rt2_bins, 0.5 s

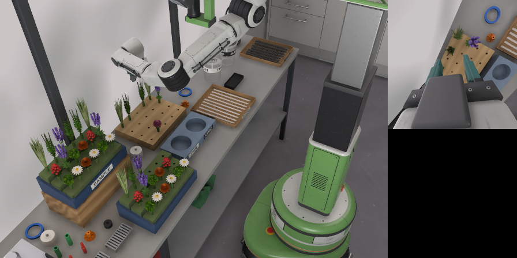R 803 131 992, 20 -27 -94, -80 -61 0, 52. Base. Camera -285 1319 2192, 40 -59 -70, -85 -52 -5

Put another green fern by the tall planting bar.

0 142 115 129 126 128 109 114 128 128 128
